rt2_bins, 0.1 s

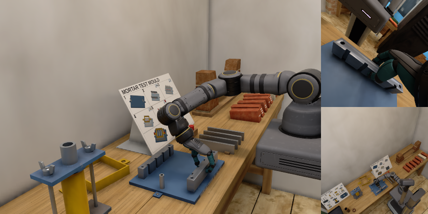R 329 243 46, -2 -12 -99, -100 7 1, 18, tips 12 25 103, 21 55 105, 5 56 104. Base. Camera 19 1013 508, 50 -82 -29, -86 -51 -4

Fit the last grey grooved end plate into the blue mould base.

0 128 128 126 128 128 128 245 128 128 128 128 128 128 128 128 128 128 128 128
